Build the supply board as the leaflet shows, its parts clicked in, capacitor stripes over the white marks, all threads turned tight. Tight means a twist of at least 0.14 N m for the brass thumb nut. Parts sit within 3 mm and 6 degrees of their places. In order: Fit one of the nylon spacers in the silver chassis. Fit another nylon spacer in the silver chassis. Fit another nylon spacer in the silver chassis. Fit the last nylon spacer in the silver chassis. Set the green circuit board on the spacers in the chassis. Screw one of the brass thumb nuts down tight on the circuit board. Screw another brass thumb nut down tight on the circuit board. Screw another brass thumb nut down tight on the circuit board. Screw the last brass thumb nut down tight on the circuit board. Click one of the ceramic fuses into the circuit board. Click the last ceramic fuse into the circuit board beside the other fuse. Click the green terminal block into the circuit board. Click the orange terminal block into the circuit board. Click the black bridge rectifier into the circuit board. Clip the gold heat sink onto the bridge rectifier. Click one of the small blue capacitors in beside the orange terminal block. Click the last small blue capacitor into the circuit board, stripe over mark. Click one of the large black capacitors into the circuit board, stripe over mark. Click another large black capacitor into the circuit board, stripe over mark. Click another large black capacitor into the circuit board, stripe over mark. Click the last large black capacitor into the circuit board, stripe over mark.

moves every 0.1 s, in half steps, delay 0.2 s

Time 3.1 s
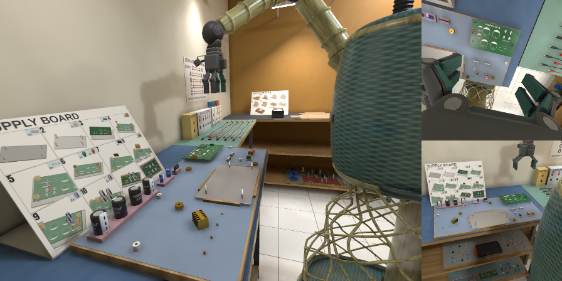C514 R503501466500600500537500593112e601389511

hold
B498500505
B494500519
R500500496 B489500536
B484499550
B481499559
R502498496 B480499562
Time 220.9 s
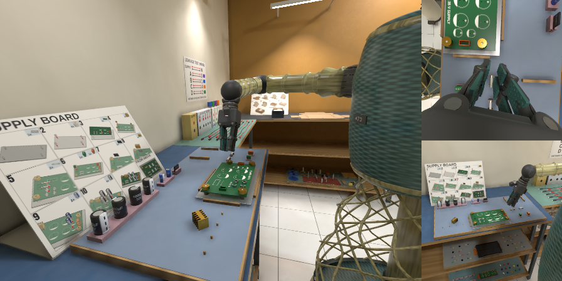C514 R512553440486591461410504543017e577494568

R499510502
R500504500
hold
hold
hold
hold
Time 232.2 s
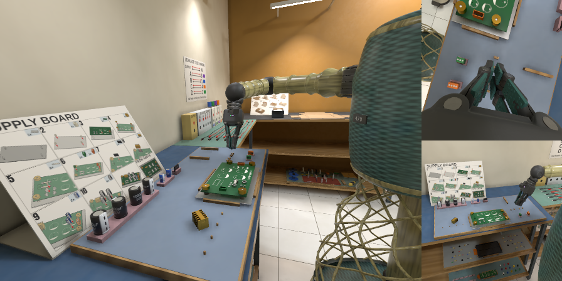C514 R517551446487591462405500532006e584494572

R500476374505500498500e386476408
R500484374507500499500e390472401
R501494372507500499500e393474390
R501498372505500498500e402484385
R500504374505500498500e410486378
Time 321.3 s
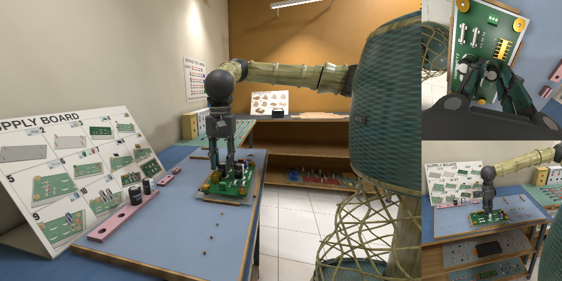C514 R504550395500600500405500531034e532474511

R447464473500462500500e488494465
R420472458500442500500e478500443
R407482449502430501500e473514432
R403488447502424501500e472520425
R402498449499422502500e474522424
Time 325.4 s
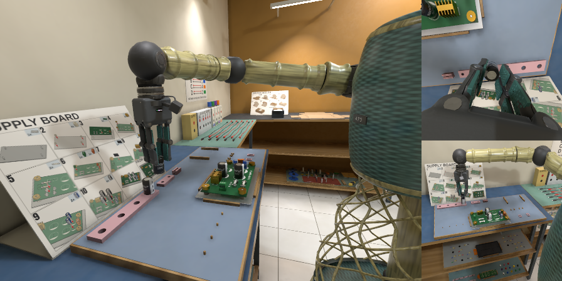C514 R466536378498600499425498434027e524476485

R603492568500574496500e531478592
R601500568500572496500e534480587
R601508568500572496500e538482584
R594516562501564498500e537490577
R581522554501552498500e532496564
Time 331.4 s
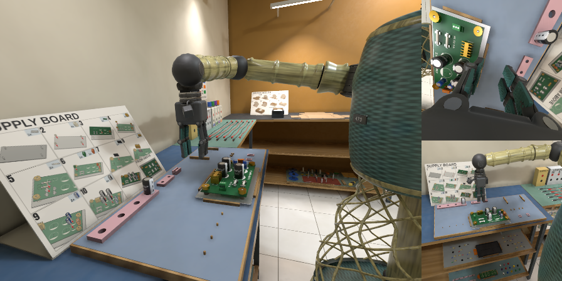C514 R478542391501600500405501531042e528474500

R401514451e477520414
R416520458e481524423
R440526472e487520443
R462528482e492520465
R482520491
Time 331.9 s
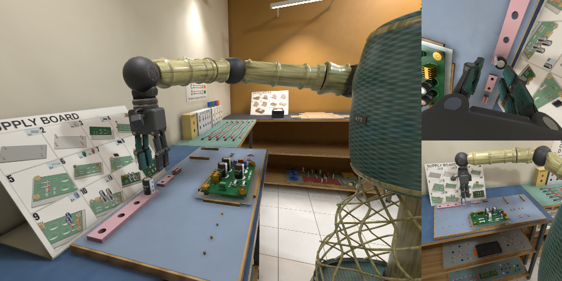C514 R453546379501600500405501531042e522479477

R495512497
hold
hold
hold
hold
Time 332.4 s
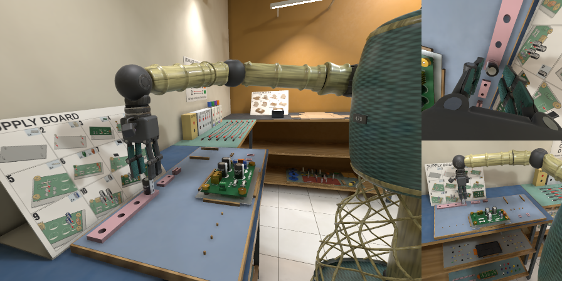C514 R451549378500600499405500531042e522481475

hold
R500510500
R500520500
R500522500
R500520500
R500514500
hold
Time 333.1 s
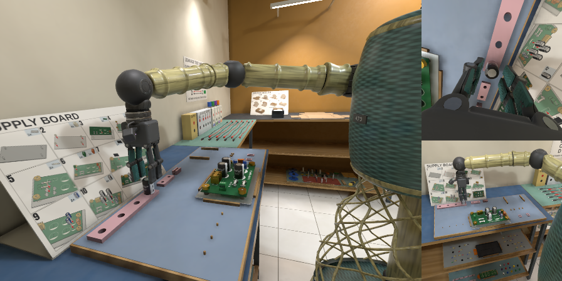C514 R451552378500600500405500531042e521483475

R500500500
R500500500500500500460
R500500500500500500460
R500500500500500500461
hold
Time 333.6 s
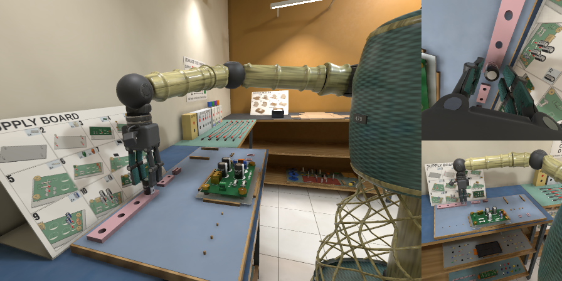C514 R451554378500600499405500531030e521484475

hold
hold
R503480499e501496503
R508460502e503484508
R531442510e509466528
R557432520e514458551
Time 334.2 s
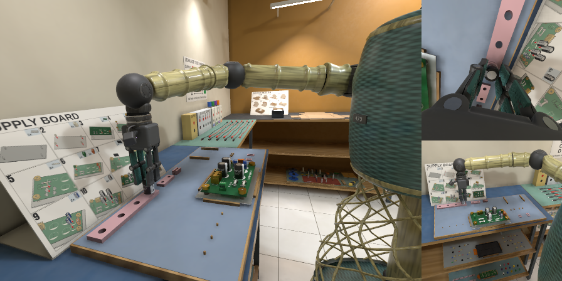C514 R451552378500600499405500531027e522482476

R581438530500500500500e518458568
R598452535e523460577
R608466538e525470578
R613476538e527476575
R613484538e528478571
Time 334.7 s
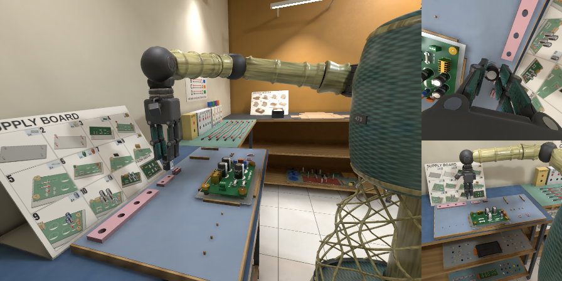C514 R471537385498600499405498531027e527471495

R612492540e528484566
R612500540e527492564
R614508539e527496559
R606516537e524500551
R591524532e520504543
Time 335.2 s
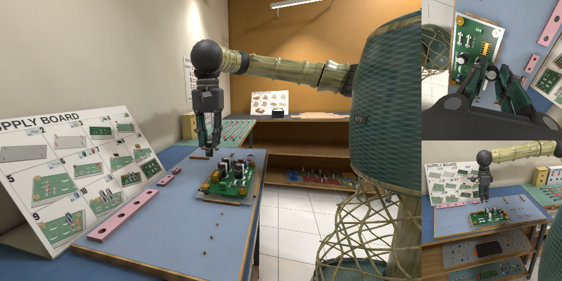C514 R502534396498600499405498531027e535467513

R565534522e511512527
R541544513e503518512
R519548507e497524505
R506542501e494524499
R501528498
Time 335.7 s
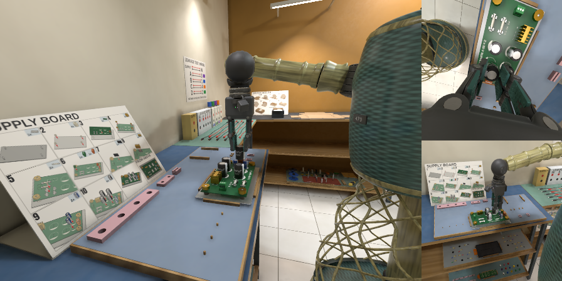C514 R520543402499600500405499531027e538470521

R498512499
R500504500
hold
hold
hold
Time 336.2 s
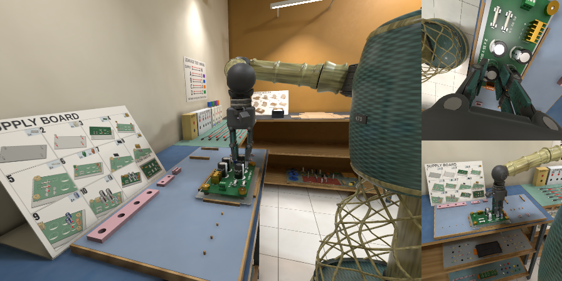C514 R520548402499600499405500531027e537472520

hold
R501502498
R501504498
R500506500
R500506500
R500506500
R501508498
R501510498
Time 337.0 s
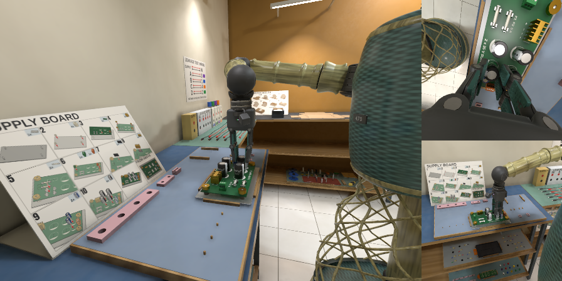C514 R520550402499600500405500531027e537473520

R501512498
R500516500
R500520500e497518501
hold
hold
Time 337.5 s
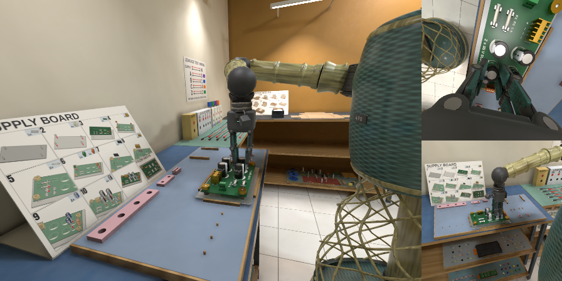C514 R520551402499600500405499531027e537473520

R500506500
R501502498
hold
hold
R500502500500500500510
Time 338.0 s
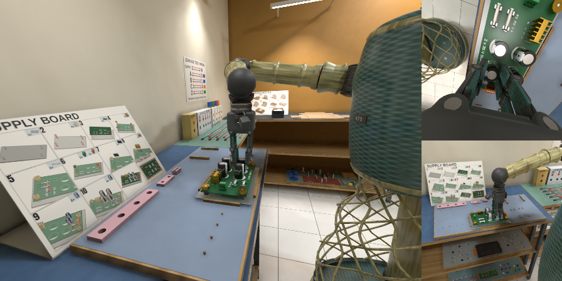C514 R520552402499600500405499531027e537474520

R500502500500500500506
hold
hold
hold
hold
R501480498
